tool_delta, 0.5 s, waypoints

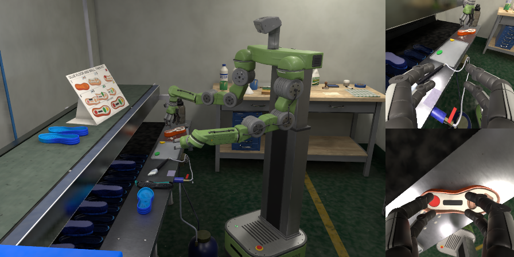R -165 789 2366, -10 99 8, 65 0 76, 56, tips 18 -36 147, 18 36 146, -18 36 147, -18 -36 146. L -63 687 1711, -33 44 84, 93 0 36, 55, tips 19 36 147, 18 -36 147, -18 -36 146, -18 36 147. Base. Camera 869, 0 33 94, 100 1 0

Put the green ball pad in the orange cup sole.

R450411492512509444486t500506500i500494500m500491500r500507500 L500500500500500500499i500500500m500501500r500500500 B500500500
